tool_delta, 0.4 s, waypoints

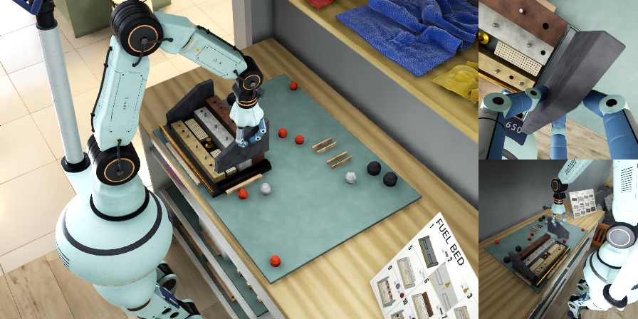R -35 1241 1279, -3 100 4, 54 5 -84, 18, tips 0 -21 147, 12 8 145, -13 8 145. Base. Camera 1436, -3 72 69, 100 5 0

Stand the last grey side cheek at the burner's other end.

R503497525500500500485t500514493i499491498m501491497 B500500500
